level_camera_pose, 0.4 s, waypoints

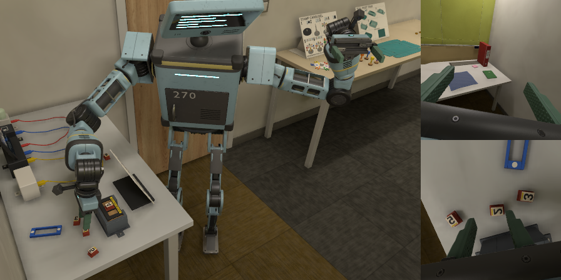R -372 919 789, -17 98 -10, -50 0 87, 47. L 466 382 979, 3 7 -100, -100 5 -2, 110. Camera 994, 3 58 81, 100 -5 0
R407730447483598490450500587047 L617595495503507400400505498110

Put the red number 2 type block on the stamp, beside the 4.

R407735449485599493463501593047 L616595495504507400400505497110
